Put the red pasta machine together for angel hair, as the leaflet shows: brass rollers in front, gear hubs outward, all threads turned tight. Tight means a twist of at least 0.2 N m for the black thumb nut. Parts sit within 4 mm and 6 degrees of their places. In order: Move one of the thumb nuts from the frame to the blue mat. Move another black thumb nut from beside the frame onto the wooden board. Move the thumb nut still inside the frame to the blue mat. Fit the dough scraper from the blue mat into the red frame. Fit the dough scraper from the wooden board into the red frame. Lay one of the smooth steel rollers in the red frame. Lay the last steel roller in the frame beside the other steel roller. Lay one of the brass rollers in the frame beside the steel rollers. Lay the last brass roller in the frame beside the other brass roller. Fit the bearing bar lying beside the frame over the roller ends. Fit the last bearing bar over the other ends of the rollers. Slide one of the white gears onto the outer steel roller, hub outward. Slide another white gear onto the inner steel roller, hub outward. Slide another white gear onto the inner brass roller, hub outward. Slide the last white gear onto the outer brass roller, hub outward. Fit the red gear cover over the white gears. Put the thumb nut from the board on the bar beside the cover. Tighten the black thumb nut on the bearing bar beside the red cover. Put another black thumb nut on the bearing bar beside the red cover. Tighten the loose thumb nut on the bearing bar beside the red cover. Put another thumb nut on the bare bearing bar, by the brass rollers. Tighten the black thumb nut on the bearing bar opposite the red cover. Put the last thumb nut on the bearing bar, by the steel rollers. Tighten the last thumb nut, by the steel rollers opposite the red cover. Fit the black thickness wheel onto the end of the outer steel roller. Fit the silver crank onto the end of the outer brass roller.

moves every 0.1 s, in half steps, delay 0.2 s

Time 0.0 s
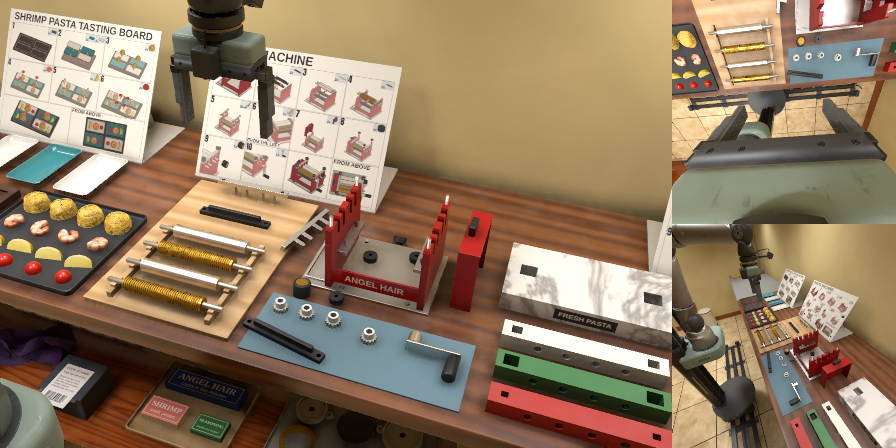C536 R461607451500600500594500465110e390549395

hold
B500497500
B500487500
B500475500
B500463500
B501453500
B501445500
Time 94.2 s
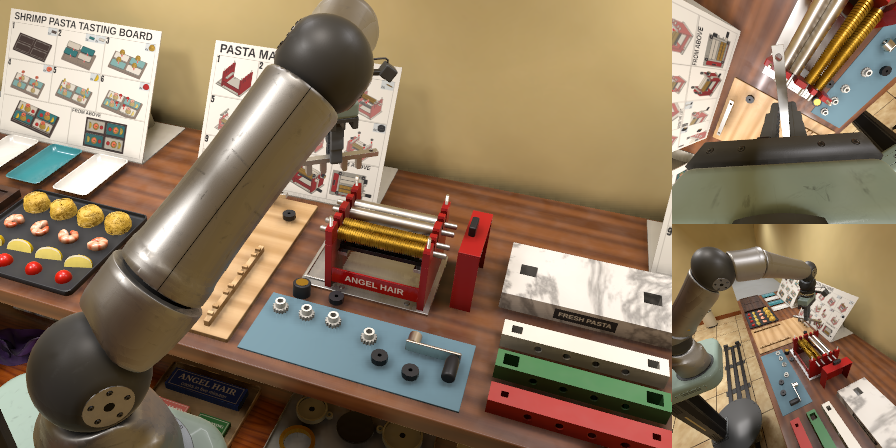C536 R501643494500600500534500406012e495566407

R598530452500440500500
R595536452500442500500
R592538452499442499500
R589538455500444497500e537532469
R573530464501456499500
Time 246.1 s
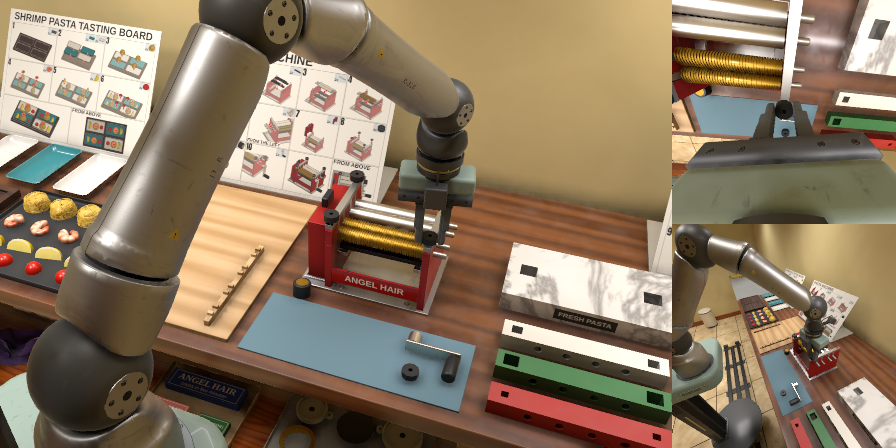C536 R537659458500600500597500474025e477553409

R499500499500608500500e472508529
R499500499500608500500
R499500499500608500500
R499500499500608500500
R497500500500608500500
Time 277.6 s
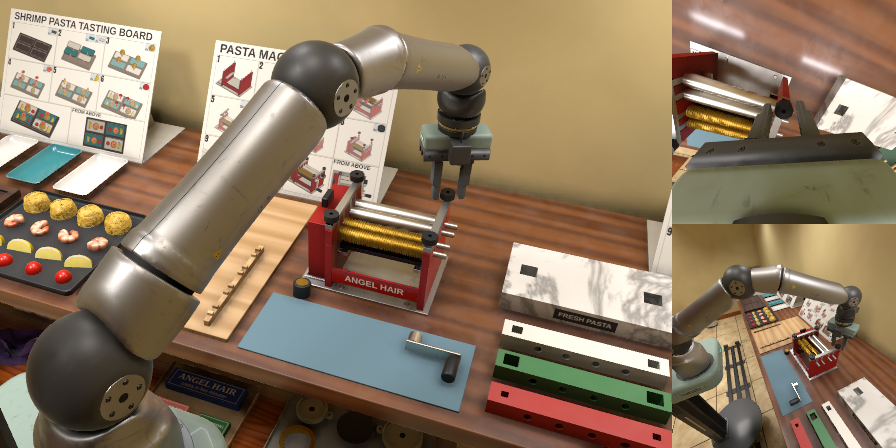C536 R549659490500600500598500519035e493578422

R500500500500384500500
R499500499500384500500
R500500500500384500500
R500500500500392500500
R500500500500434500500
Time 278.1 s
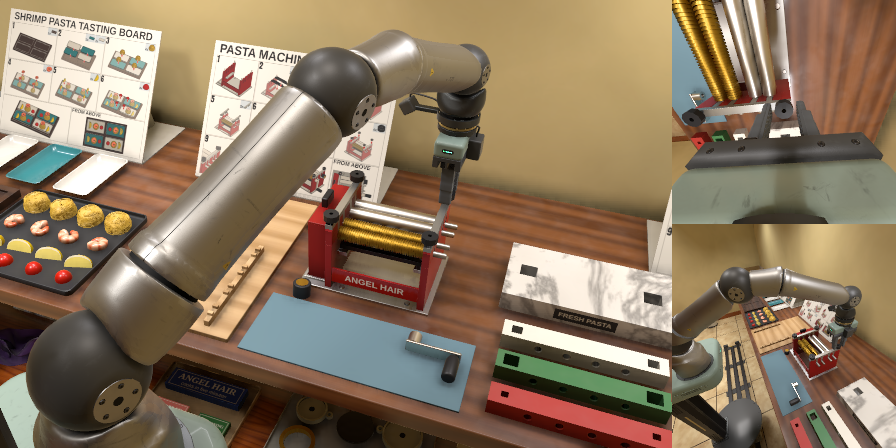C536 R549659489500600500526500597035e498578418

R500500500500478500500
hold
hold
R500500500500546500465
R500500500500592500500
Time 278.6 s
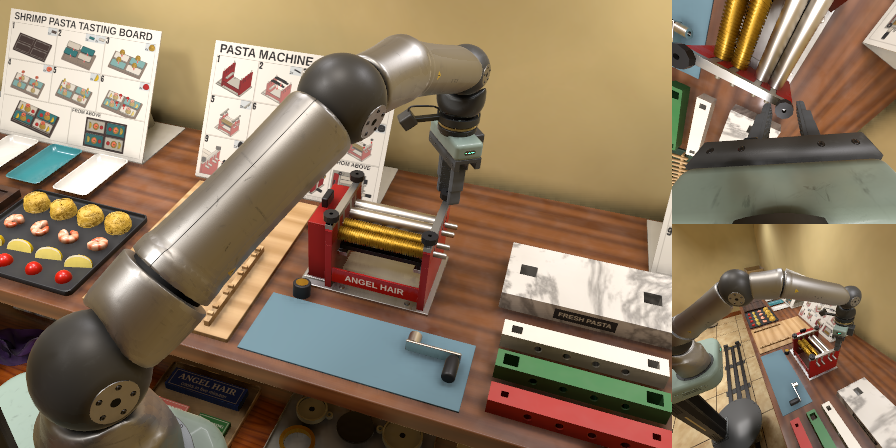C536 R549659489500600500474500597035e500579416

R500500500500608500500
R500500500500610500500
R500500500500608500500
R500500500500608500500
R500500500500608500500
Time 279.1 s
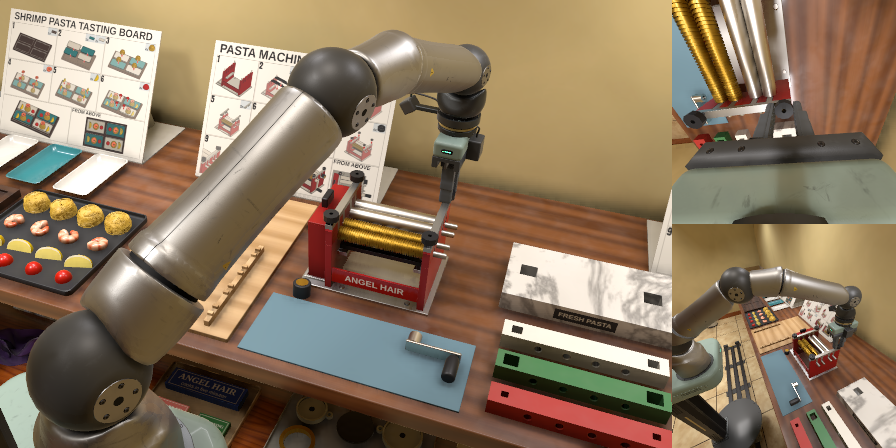C536 R549659489500600500549500587025e497578419

R500500500500608500500
R500500500499608499500
R500500500499608499500
R500500500500610500500
R500500500500610500500
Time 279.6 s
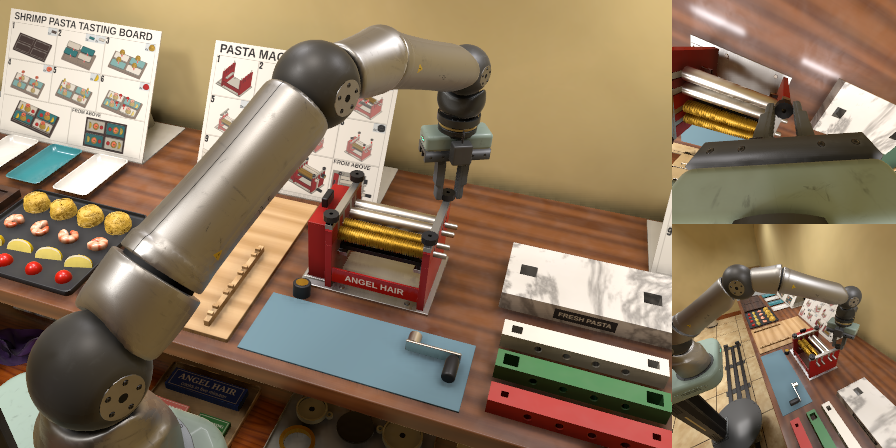C536 R549659489500600500600500503025e492578423

R500500500500608500500
R500500500500608500500
R500500500499608499500
R500500500499608499500
R500500500500608500500
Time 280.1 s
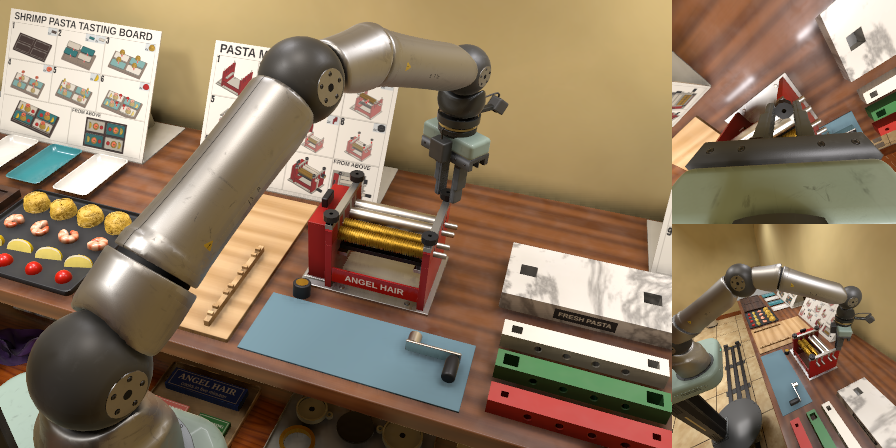C536 R549659489500600500552500415025e488578426

R500500500499608499500
R500500500499608499500
R500500500499610499500
R500500500500610500500
R500500500500604500500
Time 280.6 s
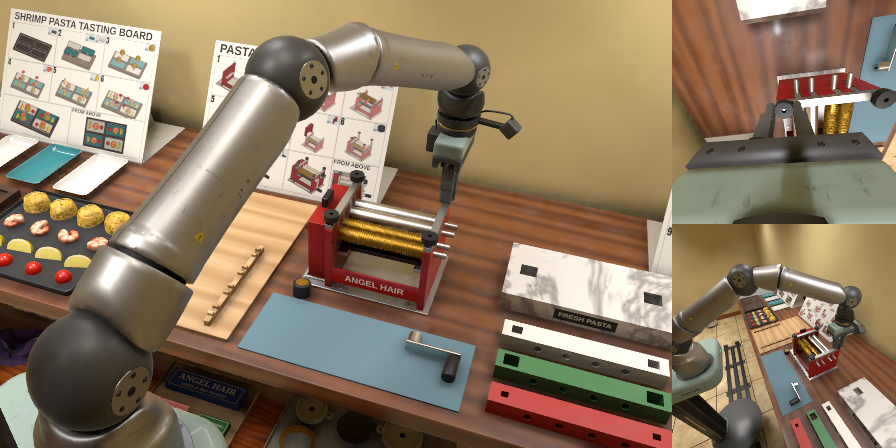C536 R549659489500600500453500412025e484580430

R500500500500472500500
hold
hold
hold
hold
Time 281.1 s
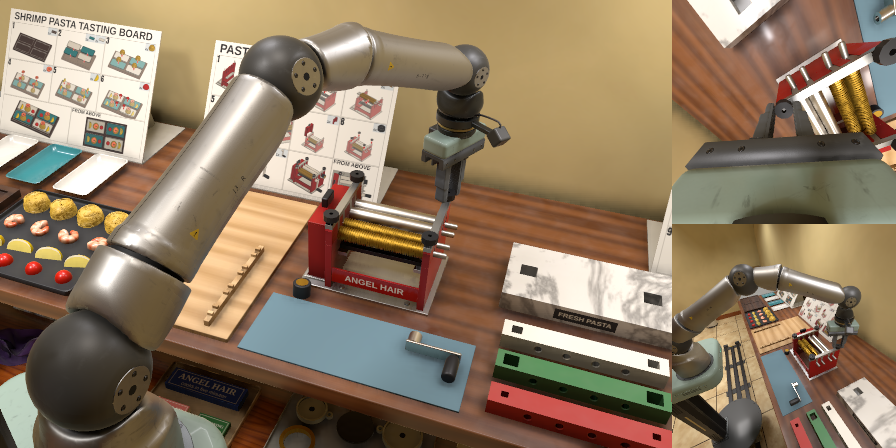C536 R549659490500600500428500430025e482580431

R500500500500522500500
R500500500500546500500
R500500500500554500500
R500500500500550500500
R500500500500540500500
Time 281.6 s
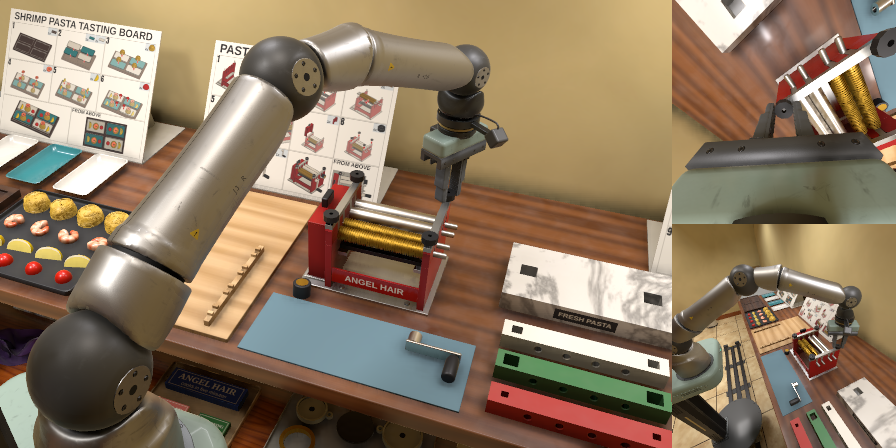C536 R549659490500600500419500441025e482580432

R500500500500532500510
R501500499500520500500
hold
hold
hold
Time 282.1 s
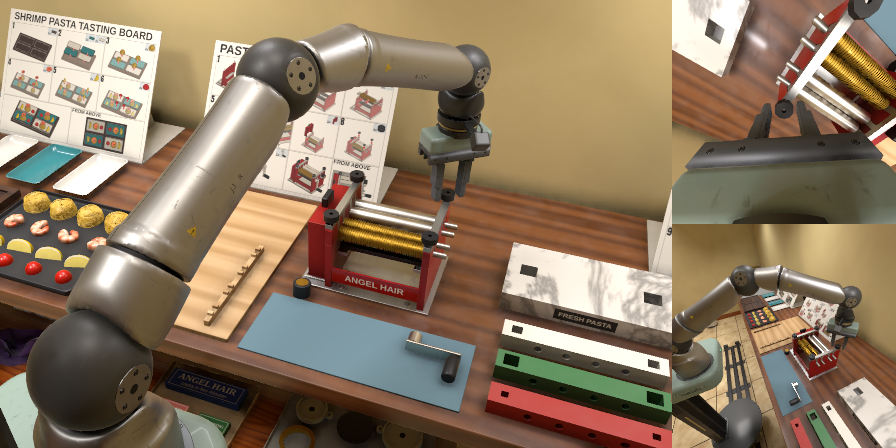C536 R549659489500600500405500469036e481581433

hold
R493476493503500500500
R481452485507500501504
R459446464516502504500
R439456448524504506503
R426460435530506506500
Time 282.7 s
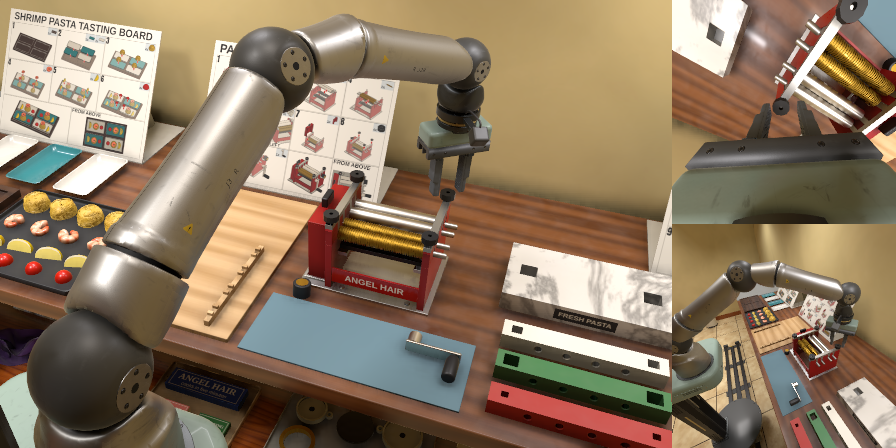C536 R547654488500600503405500470040e479576430

R422464431533506506503
R416484437533506509500
R412508444533506509500
R413538458528504508500
R420564471526504508500
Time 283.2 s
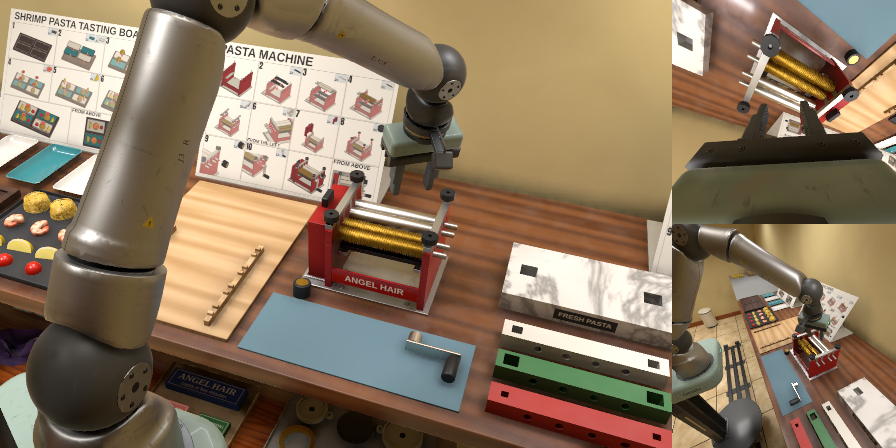C536 R527644471495595531403503476046e465547407

R427582483523502508500
R432586488520502508500
R432588490519502507500e536520517
R432588493520502505500e539530532
R433586495520502505500e542540546
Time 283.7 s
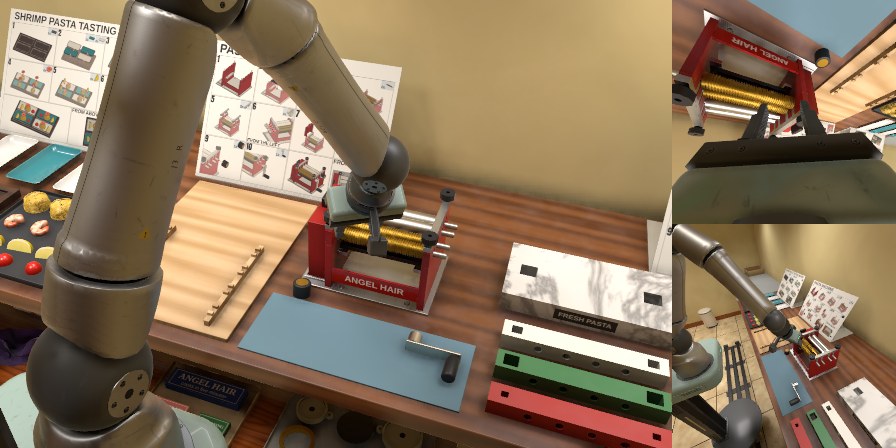C536 R505662464490584553402501479046e467542397

R440580493520504505500
R452566493516504504500
R466548495511502503500
R482524499507500501500
R494508500
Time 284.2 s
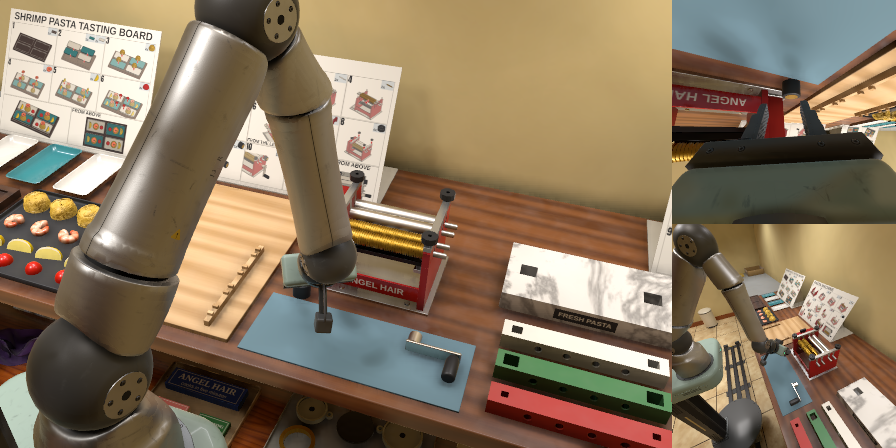C536 R488684461488573567402499482046e477554409

hold
hold
R500506511487502502500
R498512523476502505500
R495518526482502505500
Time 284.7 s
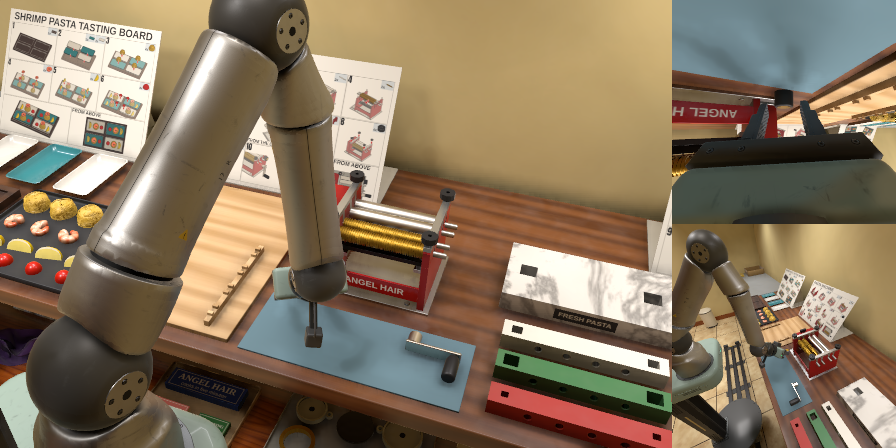C536 R486687461487571569402499482046e479557412

R496522521
R499516513497500500500
R499506504
R500500500
R500500500500500500460
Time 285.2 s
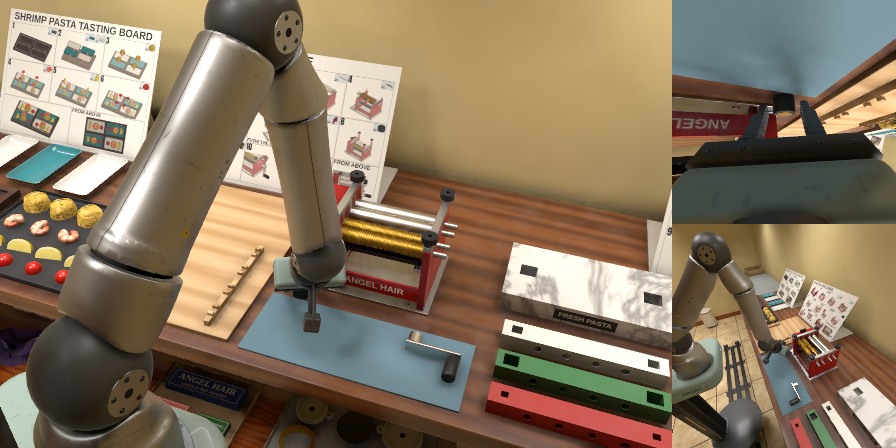C536 R485692467486579560401495484046e477558415

R500500500500500500460
R500500500500500500466
hold
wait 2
R504470493503496497500
R511442480504490493500
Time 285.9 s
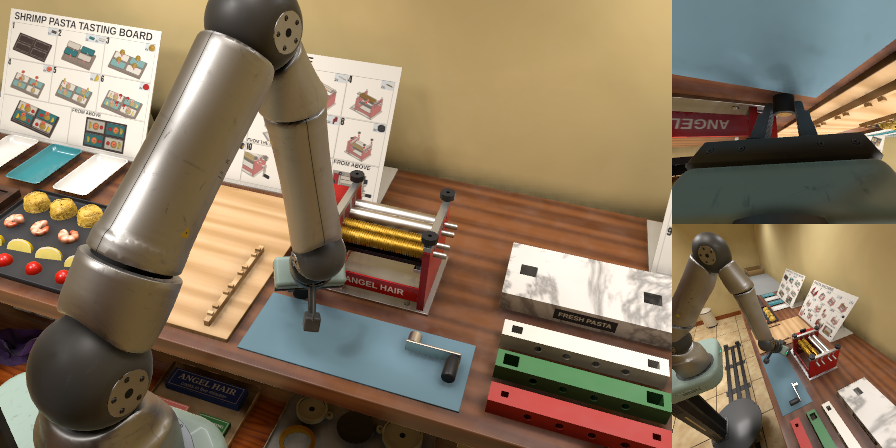C536 R485692467486579560401495484030e477558415

R524436448508478483500
R536442421513464474500
R544446407516456471500
R546450405518452467500
R550456415520448458500
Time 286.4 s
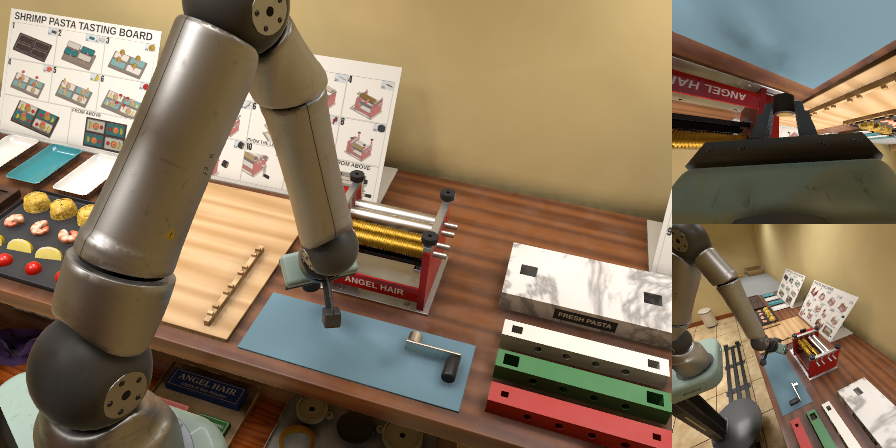C536 R490679456486576563406509468030e475548403

R555460428523442453500
R555470450526440447500
R554482472528442444500
R551490490530442443500
R548494502528444441500
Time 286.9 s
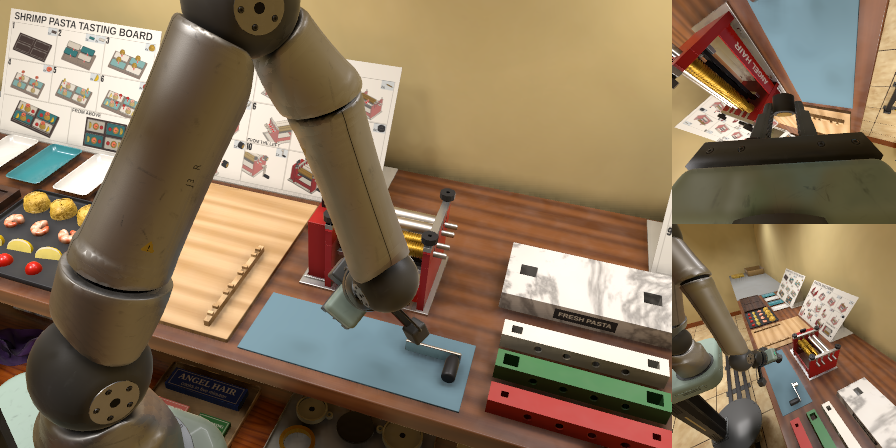C536 R505667435482569570445552434030e478544389

R545496507530444440500
R547496509531444441500
R547498509531446441500
R544498509531448438500
R545498507531450438500
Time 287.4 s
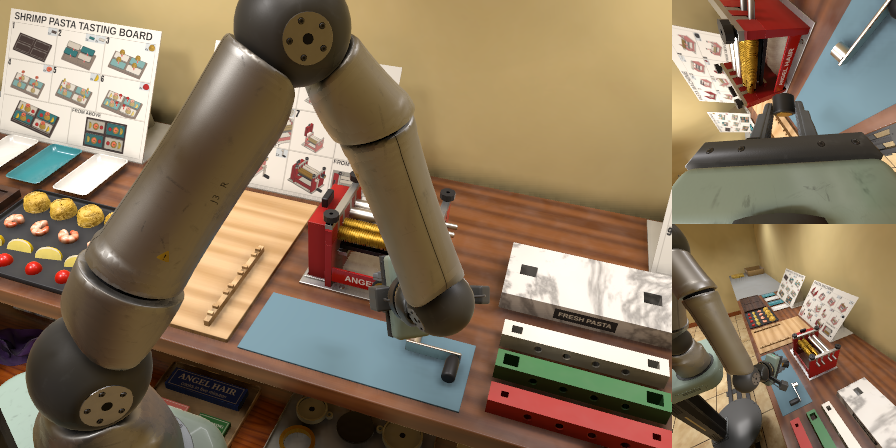C536 R518665435477559578520581444030e490550388

R547496509532452437500
R548496510535454434500
R547496509535458434500
R547498509536462433500
R548498507539462432500
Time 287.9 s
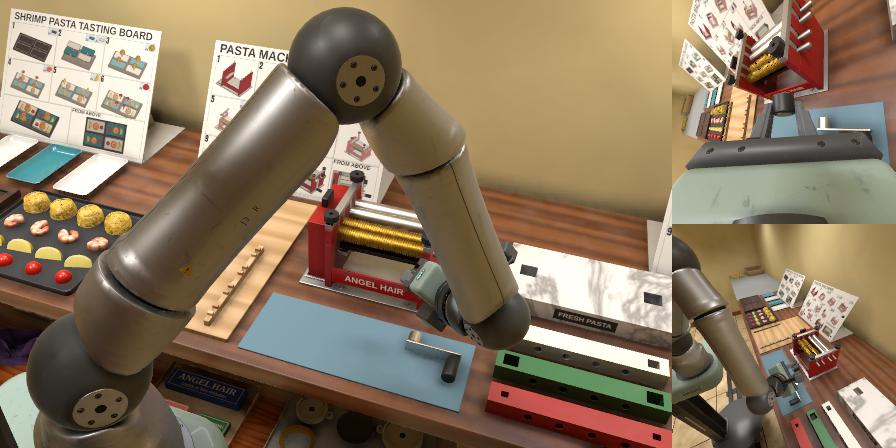C536 R531664438471549582581559493030e501558386

R548496507539462432500
R544496509537466435500
R533498509530474448500
R524500509523480461500
R521500509519484468500
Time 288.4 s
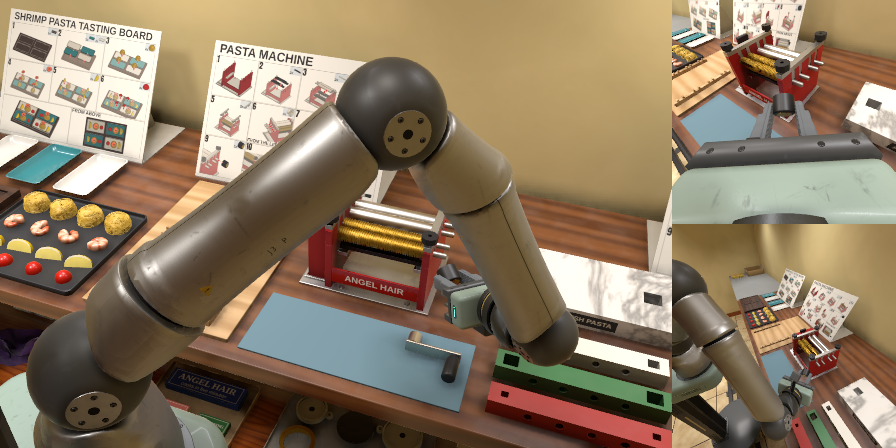C536 R544664440468537587593494537030e511568383

R517500511518484470500e522520468
R512506511515486476500e534526411
R513502512512490478500e538534376
R515498514512492478500e532542387
R512498517512492478500e526546414
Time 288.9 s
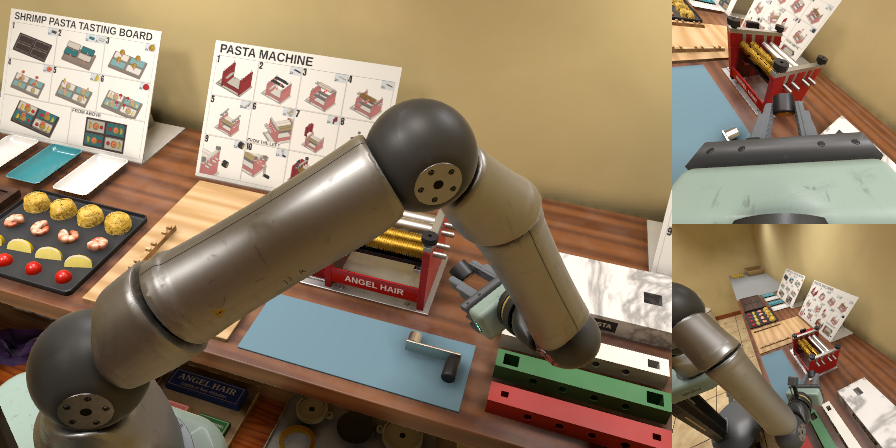C536 R549664443463531588578459547030e518575373

R512500517511492480500e524552431
R513502515512492481500e521556443
R512502517512492481500e519556454
R511506538518488473500e524584457
R516512573527482457500e534642464
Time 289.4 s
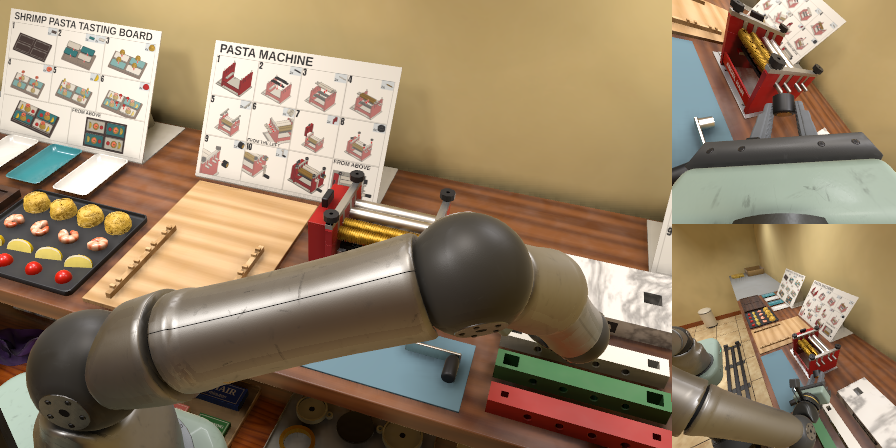C536 R553664448462528588564439547030e526588350

R524516600533482448500e535676495
R524516611535486448500
R517516601531488455500
R512514580523490467500e497630561
R507512551515494478500e491590544
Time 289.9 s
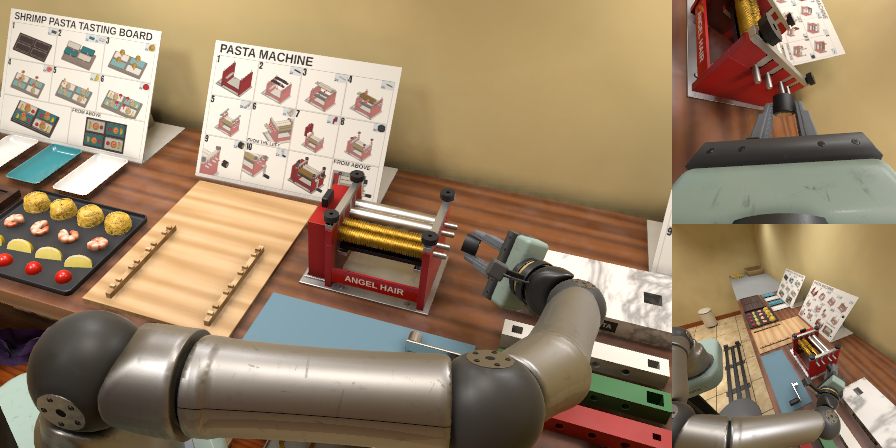C536 R557667469458522588527410535030e533625347

R501508523e493540519
Re499510504
hold
hold
R499500501
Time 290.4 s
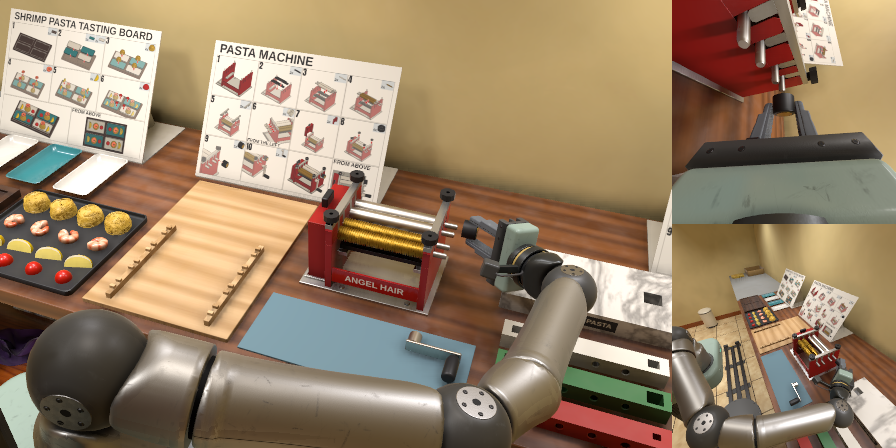C536 R559670480457518589509403524030e532644356

hold
R499500501
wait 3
R499500501500500497500
R494502503
R490502504
R489502503500498500500
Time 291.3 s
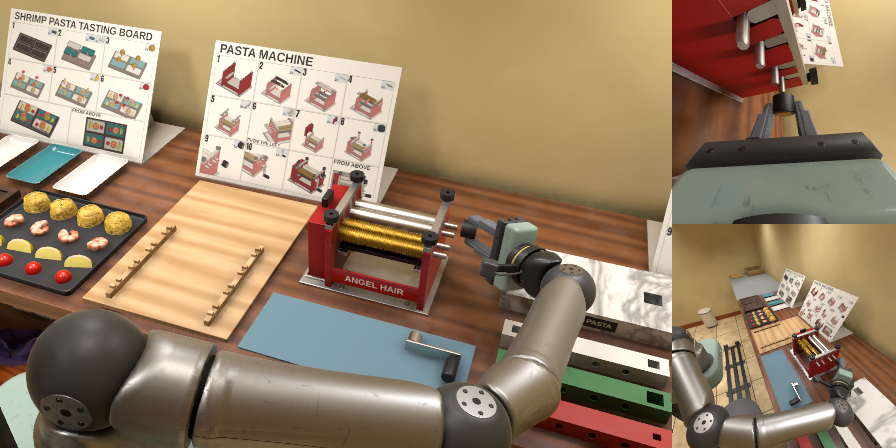C536 R559670481457519588508403524030e532644356

R489500503
R489500503
R489500503
R490500504
R490500504
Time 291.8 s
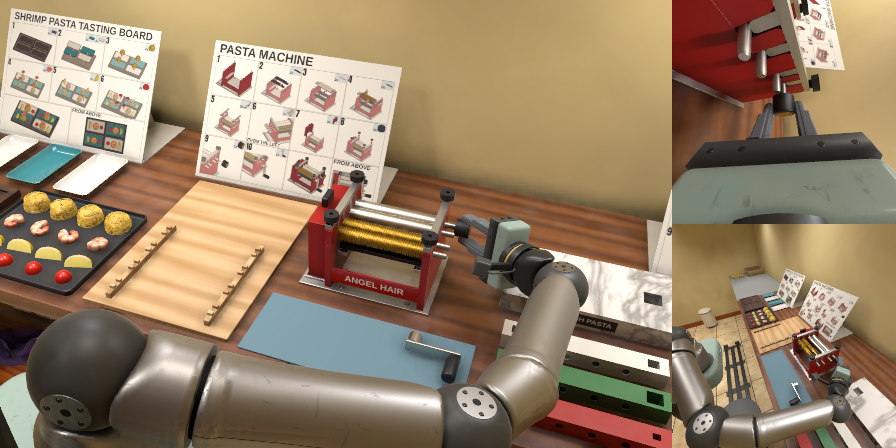C536 R556670482456519588508403524030e532644356

R490500504
R490500504
R489500503
R492500503
R496500502
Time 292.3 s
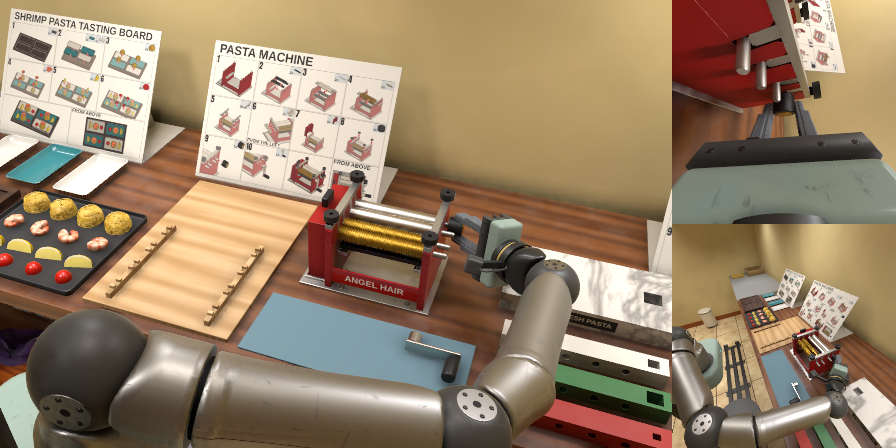C536 R553670483456519588508403524030e532644355

hold
hold
hold
R500500500500500500511
hold
hold
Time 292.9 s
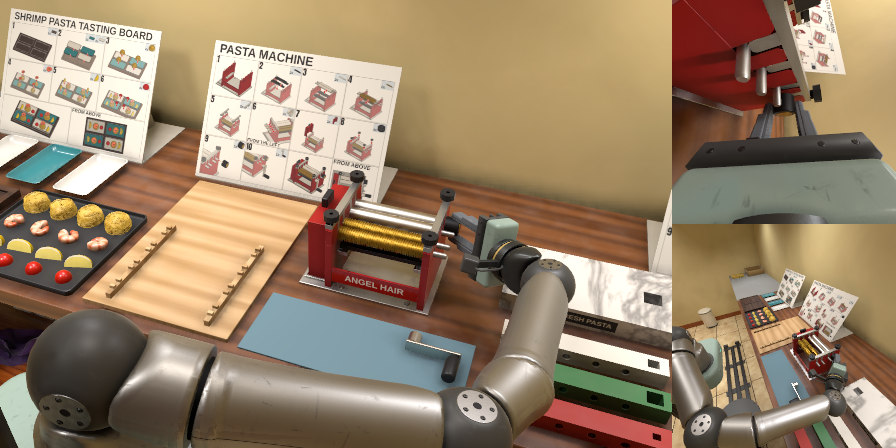C536 R552670483457519588508403524030e532644355

R500500500
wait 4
R501500499
hold
hold
hold
R516500477494506506500
R527502451485512513497
R512510429470528529500
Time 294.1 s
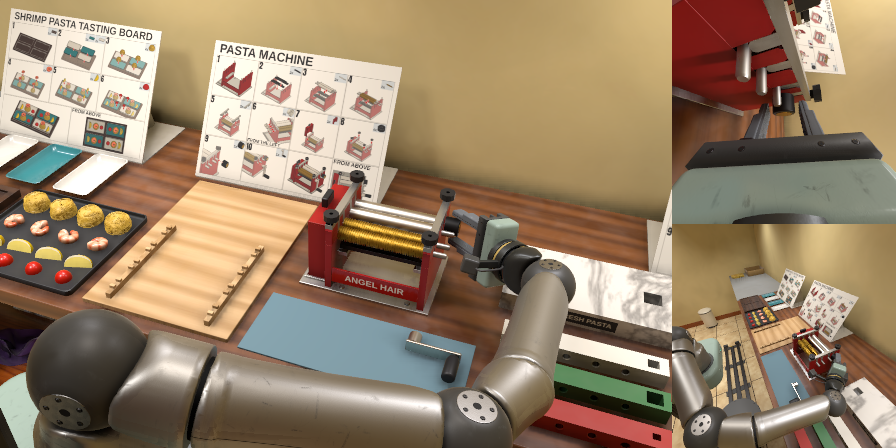C536 R552670483457519588508403524041e532644355

R489522418452544545500
R478528402445552555500
R476532397442558558500
R476532395448564558500
R475528393453570555500
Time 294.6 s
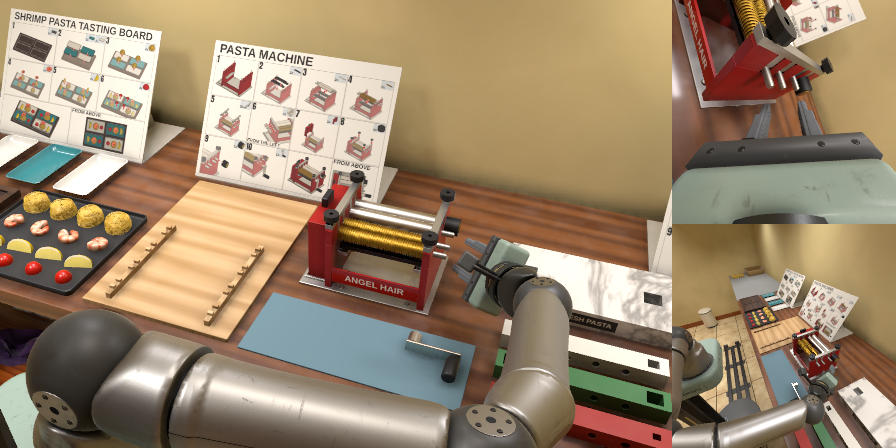C536 R553674463476538589548425545038e530624333

R477528393462576552497
R477526396467580546500
R478526399471580542500
R479522409474576536500
R483518431479560527500
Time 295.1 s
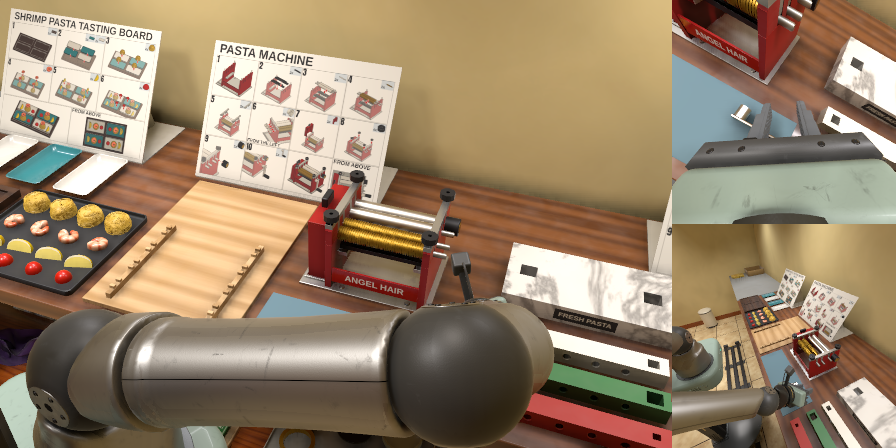C536 R547682433506568573597479511035e518584326

R488512455488540519500
R495506479493520510500
hold
hold
hold
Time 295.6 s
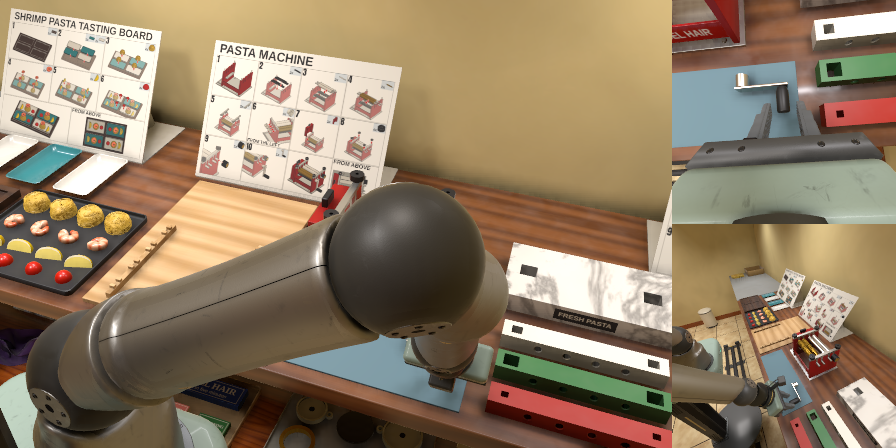C536 R543687416521581554593500464035e509567333

R502514510500498500500
R505526521500496500500
R508530524
R505526518
R502514510
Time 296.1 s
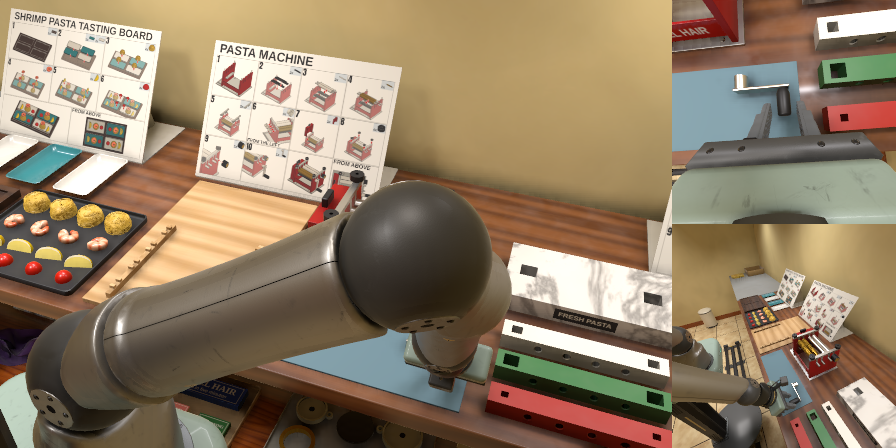C536 R544690418520582554594500465035e512570335

hold
R500500500
R500500500500500500465
hold
R500500500
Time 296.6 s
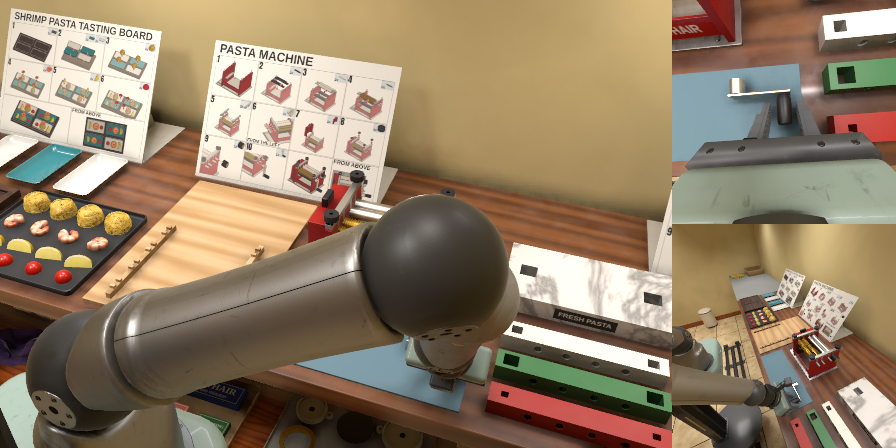C536 R544693421520582554594500466035e515573337

hold
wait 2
R504472504501496499500
R512446511501486496500
R531434532503464489500
R551434551504440482500e496486524
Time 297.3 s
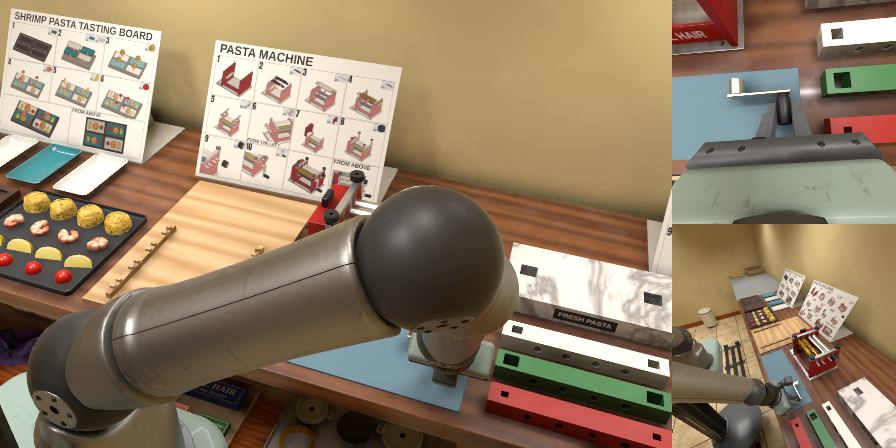C536 R545689422519581555595499468020e514571337

R558436561505428477500e512508525
R555440566509424473500e526530519
R549448571512426470500e539548515
R537456577515428470500e544560514
R523460583520428470500e547570520
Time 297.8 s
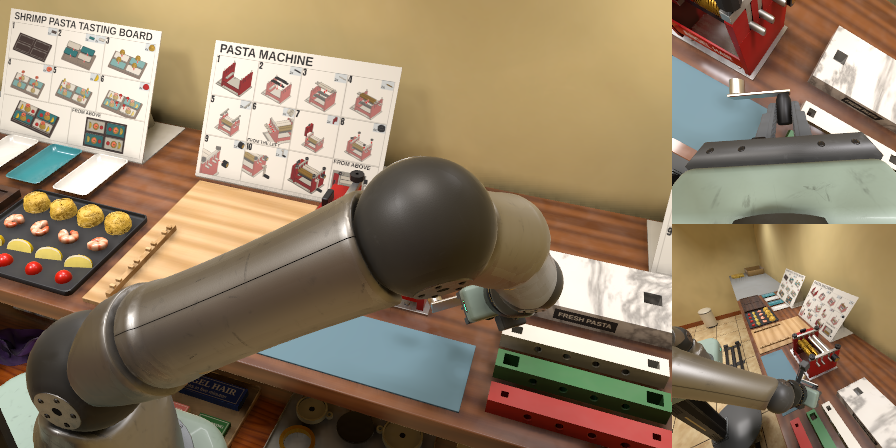C536 R558672437498576565594478528020e514569343

R515466586523430470500
R506470586526434470500
R499474582526438472500
R499480565521452478500
R498488545515468484500
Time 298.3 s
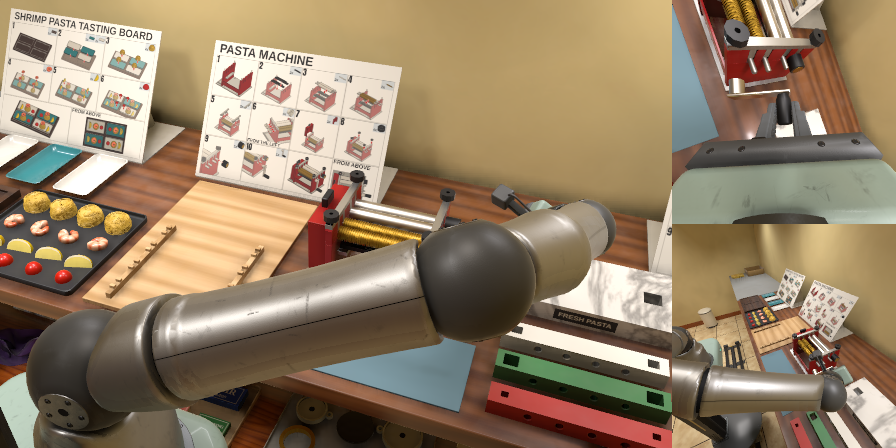C536 R563662460473566570547446570020e526588351

R498494523508484491500
R499498507504494498500
hold
hold
hold
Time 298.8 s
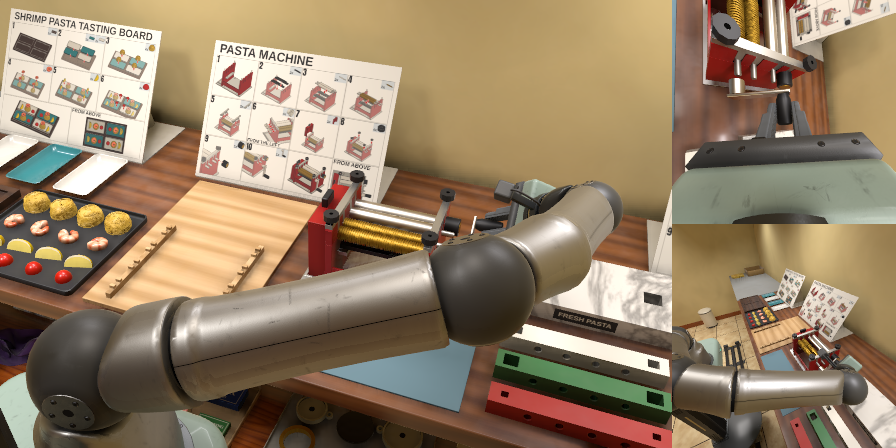C536 R563660468464563569525435572020e530598359

R496500502500502500500
R492500503
R490498504
R490498504
R490500504
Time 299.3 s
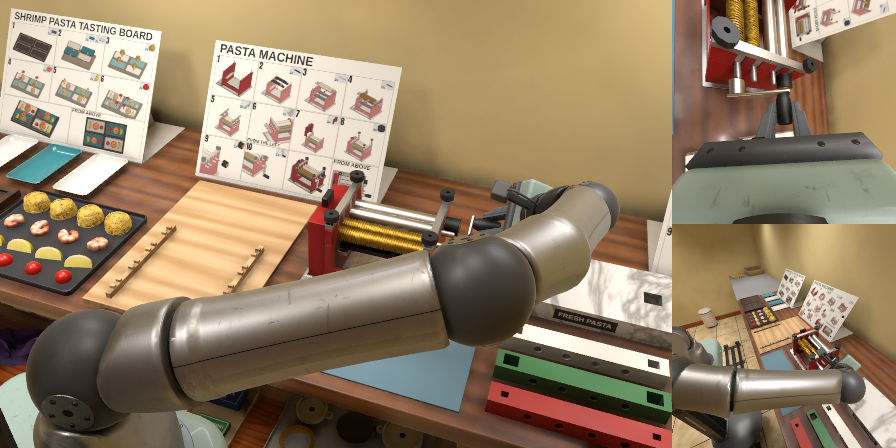C536 R561660469465563570526435572020e530597359

R492500503
R492500503
R490500504
R489500503
R489500503
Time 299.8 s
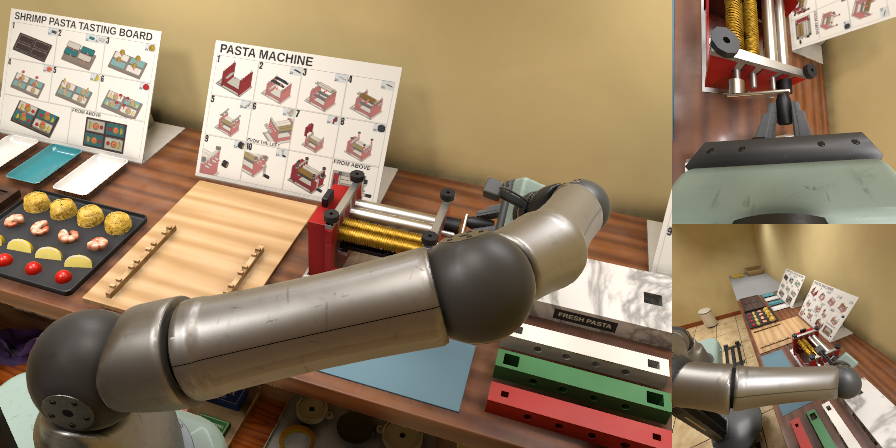C536 R559660470465563570526435572020e529596359

R492500503
R490500504
R490498504499500499500
R492498503
R493500502
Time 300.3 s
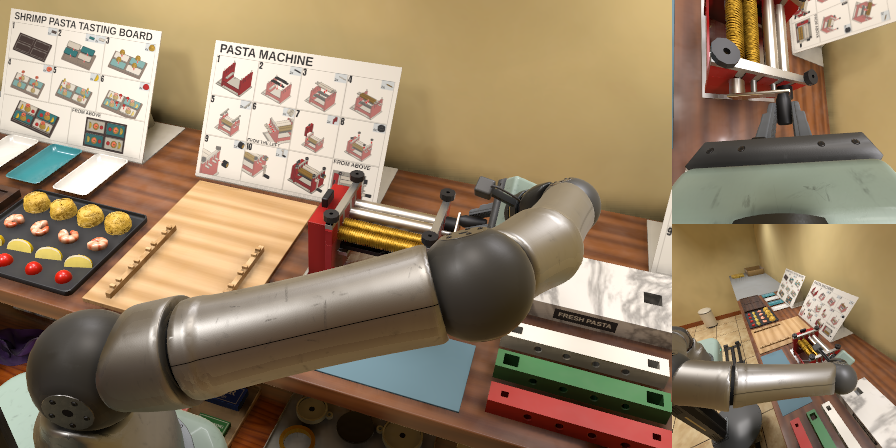C536 R556660471465563569526435572020e529595358

hold
R500500500500500500500
hold
hold
hold
hold
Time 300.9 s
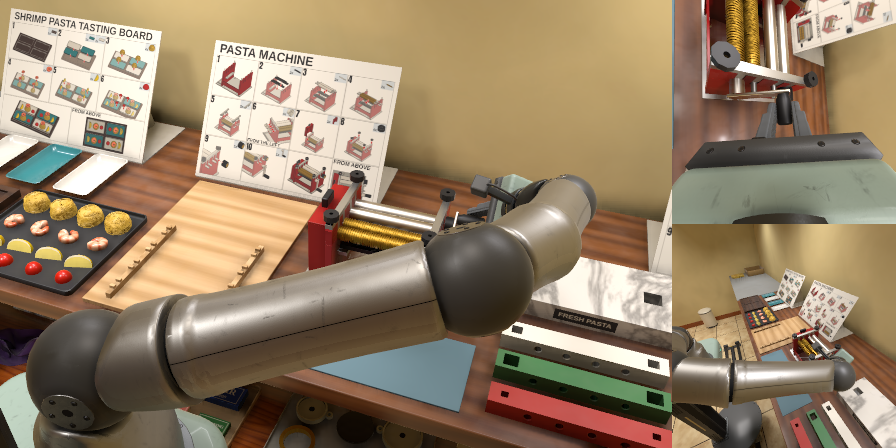C536 R556660471465564569525435572020e529594359

hold
R500500500500500503500
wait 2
R497496497
R497490492500500503500
R494482483497500506500
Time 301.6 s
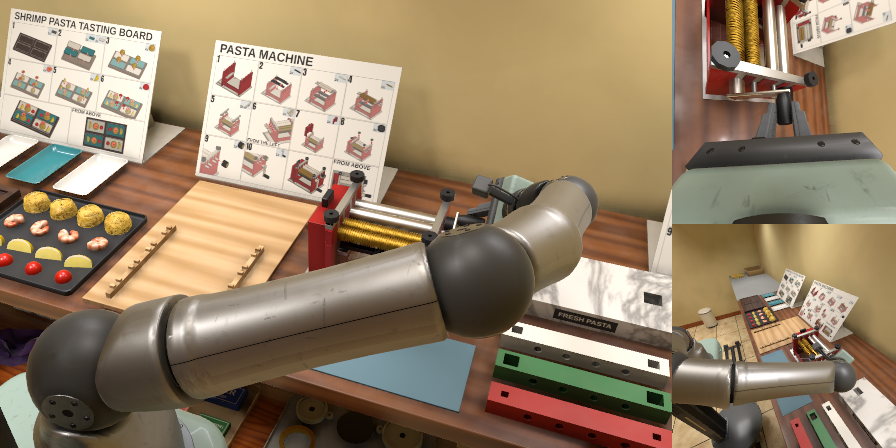C536 R556660471465563569526436572020e529595359

R489476473494500506500
R485476461493500504509
R479478447490500504500
R477490440487498505500
R476506438487498505500
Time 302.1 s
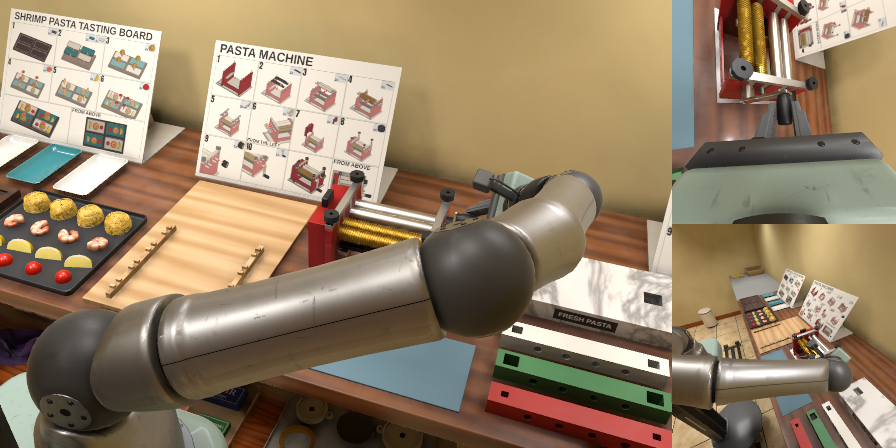C536 R553654464463564567528439574022e527590354

R477522440487498505500
R477536443487498505500
R480548451487500505500
R485556461489500503500
R489562473489498503500
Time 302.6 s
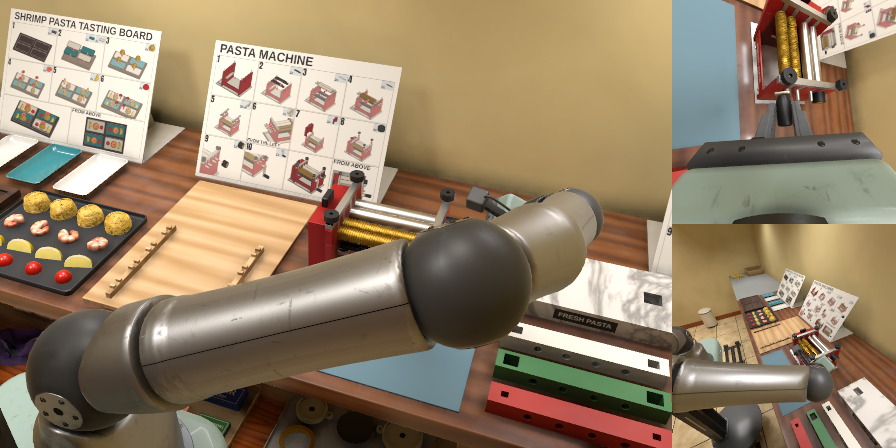C536 R547658448460569560530448580022e523583345

R494566486489498503500
R499568501487500505500
R503566514487500505500
R508560527489500503500
R511552535490500502500
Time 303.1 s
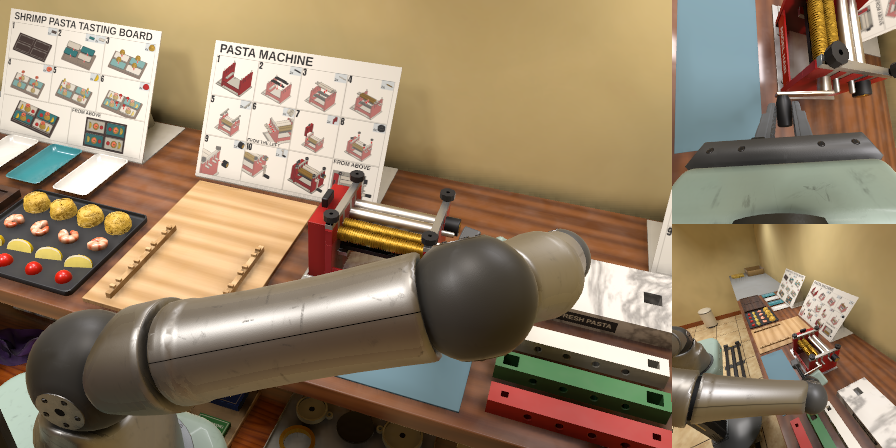C536 R545676444457573553532458585022e525588346

R514538541490500502500
R515528542492502503500
R514518538493502502500
R512508534494500500500
R509502525496500502500
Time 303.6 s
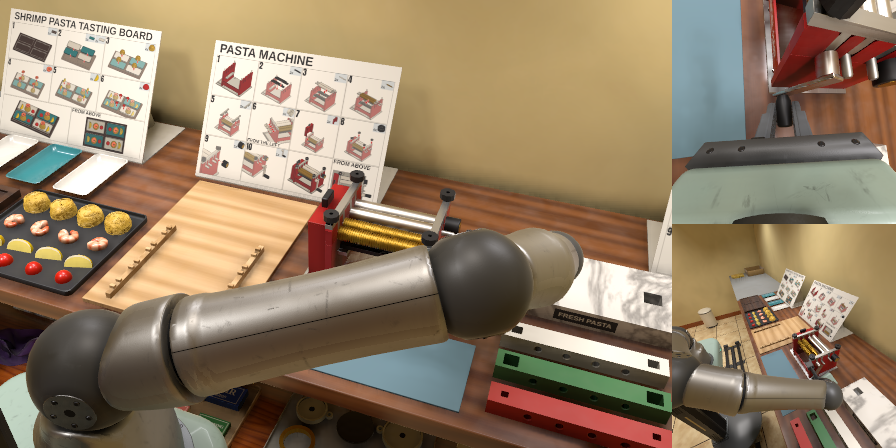C536 R548687454455576546533466588022e530597361

R506500517
R503500508
hold
R500498503
hold
